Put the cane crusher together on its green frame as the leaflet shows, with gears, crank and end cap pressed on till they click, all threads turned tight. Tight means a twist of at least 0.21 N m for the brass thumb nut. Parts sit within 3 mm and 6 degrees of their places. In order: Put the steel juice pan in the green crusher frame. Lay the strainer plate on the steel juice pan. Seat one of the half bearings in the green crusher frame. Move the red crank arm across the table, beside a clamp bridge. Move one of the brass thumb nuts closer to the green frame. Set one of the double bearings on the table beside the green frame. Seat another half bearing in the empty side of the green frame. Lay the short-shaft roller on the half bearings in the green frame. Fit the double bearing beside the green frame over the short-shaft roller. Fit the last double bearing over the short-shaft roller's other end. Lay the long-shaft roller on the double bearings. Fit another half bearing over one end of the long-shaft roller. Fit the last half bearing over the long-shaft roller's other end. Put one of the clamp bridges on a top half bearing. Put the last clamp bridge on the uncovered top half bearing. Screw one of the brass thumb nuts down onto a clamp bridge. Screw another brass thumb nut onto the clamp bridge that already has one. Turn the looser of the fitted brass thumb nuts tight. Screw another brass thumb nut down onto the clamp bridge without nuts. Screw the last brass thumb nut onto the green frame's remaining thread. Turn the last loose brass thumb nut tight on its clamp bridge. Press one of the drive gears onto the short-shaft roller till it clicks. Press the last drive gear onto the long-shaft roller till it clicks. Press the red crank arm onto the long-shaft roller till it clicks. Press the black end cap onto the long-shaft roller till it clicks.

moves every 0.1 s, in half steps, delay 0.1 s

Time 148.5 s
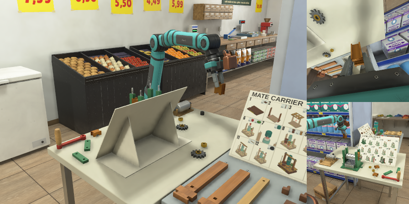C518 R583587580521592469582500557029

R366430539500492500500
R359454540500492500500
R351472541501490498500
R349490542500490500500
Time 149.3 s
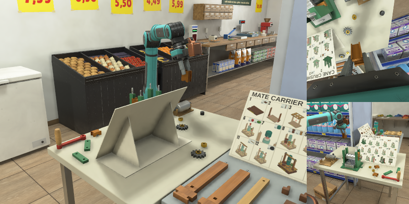C518 R540575592526592471576499565029

R352516543497490497500
R355516540496490499500
R363516541496490499500
R386514534496492499500
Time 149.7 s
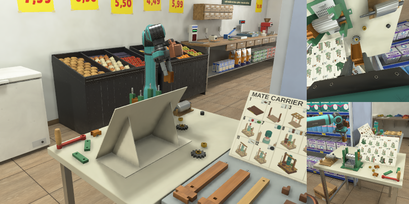C518 R517578598529591471572499570029

R415508526
R449504516
R474500508500498500500
hold
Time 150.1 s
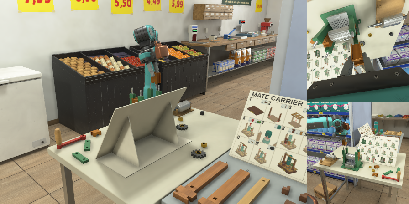C518 R501580602531591471569500572029

R498496504
hold
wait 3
R504494504
hold
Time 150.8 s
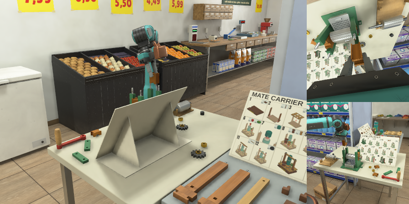C518 R500581602531591471569500572029

hold
hold
R500496503
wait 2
R500508503
R500522503
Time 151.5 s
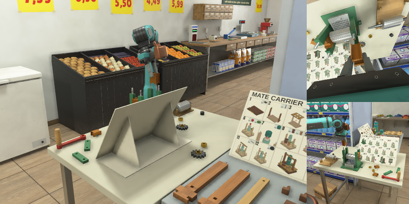C518 R500581603531591471569500572029

R500540503
R500550503
R500550503
R498546504
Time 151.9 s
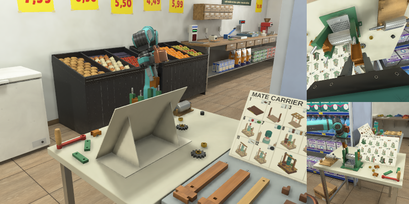C518 R500587602531591471569500572029

R500548506
R500556506
R501564504
R500568503
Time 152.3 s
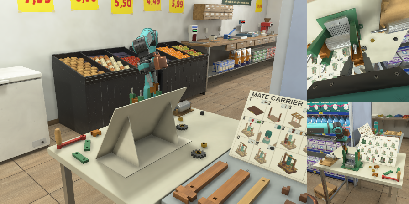C518 R500596603531591471569500572029

R500564503
R500558503
R500544503
R500528503
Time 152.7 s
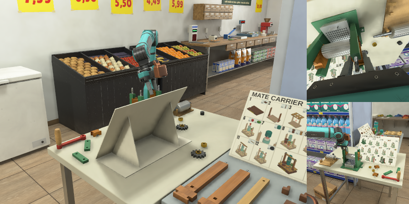C518 R500607603531591471569500572029

hold
R500502503
hold
hold
R501500501500500500511
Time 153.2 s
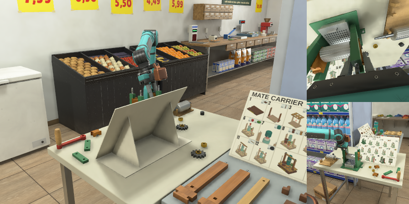C518 R500610603531591471569500572029

hold
hold
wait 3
R496484507
R490468512
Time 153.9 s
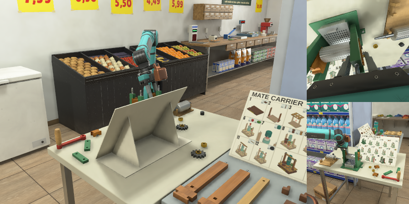C518 R500610602531591471569500572040

R483444519
R478428526
R475416529
R474412530500502500500
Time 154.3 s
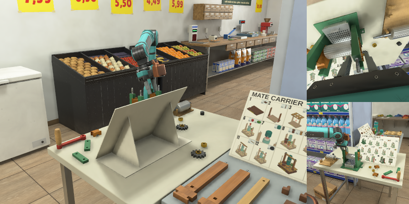C518 R498604605531591471569500573040

R479414533507510499500
R493420537514522498534
R526430544523536495500
R560440550531548494500
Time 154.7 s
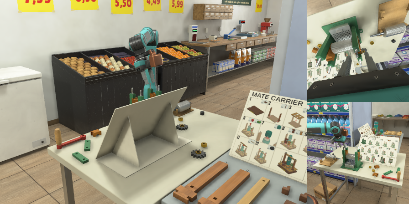C518 R495591609530591472572498570046

R593452558535558493500
R612462560538566496500
R619478562537568498500
R617494560534568499500
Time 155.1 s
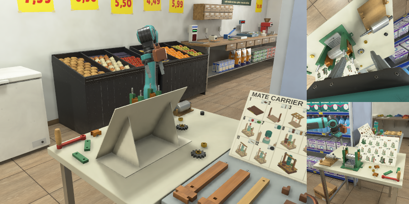C518 R506583617526594480588485545074

R607526557531568503500
R596558552528568504500
R583590545527572507500
R573610539525574510500
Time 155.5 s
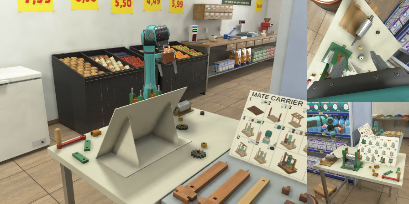C518 R523585626519597489598482507074

R565624536522576511500
R561630534520578513500
R555630532516576515500
R551624530513574517500
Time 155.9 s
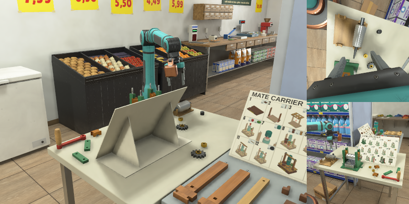C518 R534603631510599495593489466074

R541602524509560513500
R529574517505544511500
R516542511502526506500
R508520506
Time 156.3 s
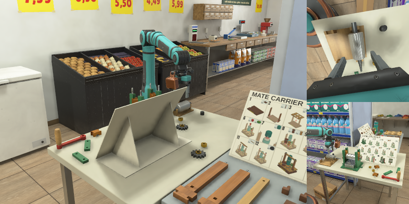C518 R541619635502600499578498437074

hold
hold
hold
hold
